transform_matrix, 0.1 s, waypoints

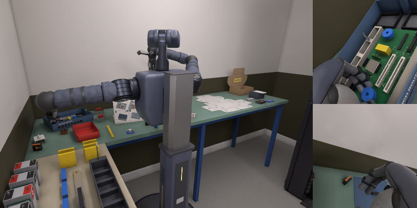R 561 -179 328, 0 1 -100, 88 -47 0, 29, tips 15 25 124, 24 69 125, 7 69 125, -10 40 66, -21 39 60. L 532 558 39, -1 0 -100, -98 18 1, 17, tips 15 -31 124, 25 -63 125, 6 -62 125, -9 -40 62, -21 -39 57. Base. Camera -792 479 547, 84 -44 -31, -46 -89 1
right matrix: 0.472 0.881 0.000 0.561 0.881 -0.472 0.007 -0.179 0.006 -0.003 -1.000 0.328; gripper: 0.029; thumb: 0.015 0.025 0.124; index: 0.024 0.069 0.125; middle: 0.007 0.069 0.125; ring: -0.010 0.040 0.066; little: -0.021 0.039 0.060
left matrix: -0.183 -0.983 -0.007 0.532 -0.983 0.183 0.004 0.558 -0.002 0.008 -1.000 0.039; gripper: 0.017; thumb: 0.015 -0.031 0.124; index: 0.025 -0.063 0.125; middle: 0.006 -0.062 0.125; ring: -0.009 -0.040 0.062; little: -0.021 -0.039 0.057
base: 0.000 0.000 0.000

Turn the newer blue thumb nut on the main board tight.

right matrix: 0.465 0.885 0.007 0.560 0.885 -0.465 0.002 -0.180 0.005 0.005 -1.000 0.328; thumb: 0.016 0.025 0.124; index: 0.023 0.068 0.126; ring: -0.010 0.041 0.066
left matrix: -0.478 -0.878 -0.006 0.532 -0.879 0.478 0.006 0.556 -0.002 0.008 -1.000 0.039; gripper: 0.003; thumb: 0.017 -0.052 0.117; index: 0.022 -0.050 0.121; middle: 0.005 -0.053 0.121; ring: -0.009 -0.040 0.060; little: -0.020 -0.039 0.055
